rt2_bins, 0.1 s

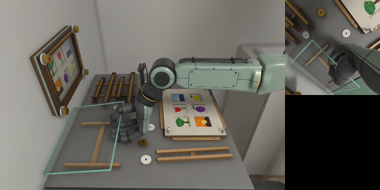R 745 -44 837, 90 17 -40, -38 -13 -92, 0, tips 23 45 131, 34 58 143, 6 59 141, -15 61 142. Base. Camera 590 423 1306, 9 -81 -58, -100 -7 -4

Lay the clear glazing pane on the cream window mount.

0 125 128 130 129 121 128 255 128 128 128 128 128 128 128 128 128 128 128 128 128 128 128
